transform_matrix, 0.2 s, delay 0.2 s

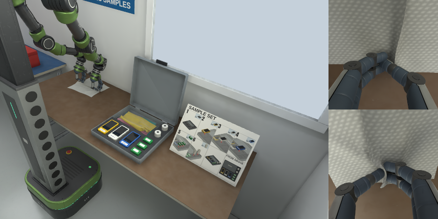R 448 25 14, 5 -1 -100, 100 -3 5, 0, tips 0 -6 141, 12 9 144, -12 10 144. L 454 220 17, 5 0 -100, -100 3 -5, 0, tips 0 1 144, 12 -2 146, -12 -2 146. Base. Camera -581 -1204 982, 70 40 -59, 55 -83 9
right matrix: 0.032 0.998 0.052 0.448 0.999 -0.032 -0.006 0.025 -0.005 0.052 -0.999 0.014; gripper: 0.000; thumb: 0.000 -0.006 0.141; index: 0.012 0.009 0.144; middle: -0.012 0.010 0.144
left matrix: -0.031 -0.998 0.050 0.454 -1.000 0.031 -0.003 0.220 0.002 -0.050 -0.999 0.017; gripper: 0.000; thumb: 0.000 0.001 0.144; index: 0.012 -0.002 0.146; middle: -0.012 -0.002 0.146
base: 0.000 0.000 0.000

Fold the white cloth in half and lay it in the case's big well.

right matrix: 0.033 0.998 0.050 0.446 0.999 -0.033 -0.005 0.024 -0.004 0.051 -0.999 0.012; thumb: 0.000 0.007 0.134; index: 0.012 -0.003 0.139; middle: -0.012 -0.002 0.139
left matrix: -0.031 -0.998 0.049 0.452 -1.000 0.031 -0.003 0.219 0.001 -0.049 -0.999 0.034; gripper: 0.005; thumb: 0.000 0.011 0.145; index: 0.012 -0.010 0.146; middle: -0.012 -0.010 0.146
